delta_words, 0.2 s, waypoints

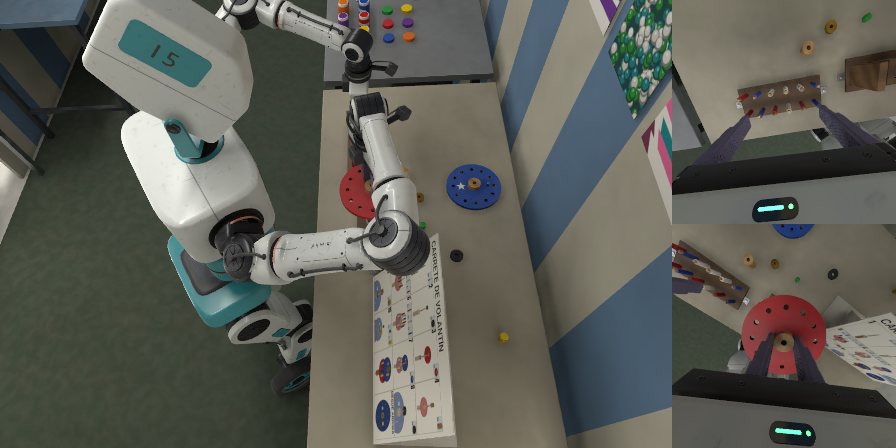R 8 945 634, 1 100 1, 41 0 -91, 35. L -15 1039 924, 0 100 0, -5 0 -100, 128. Base. Camera 1226, -7 87 49, 100 8 0

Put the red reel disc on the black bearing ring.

R down 10 ccw 1 close 11 L right 0 tipaway 0 B500500500
